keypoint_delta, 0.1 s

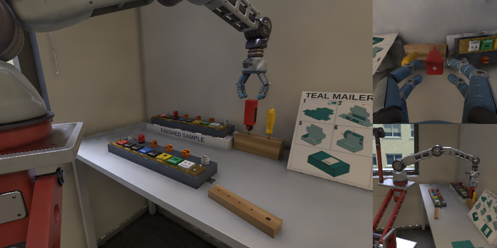R 274 79 767, 0 100 1, -75 -1 66, 56, tips 18 -36 146, 18 36 146, -18 36 147, -18 -35 147. Camera 324, 0 25 97, 100 1 0

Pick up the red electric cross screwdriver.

R501531500503500498496500504t500500500i500500500m500500500r500500500
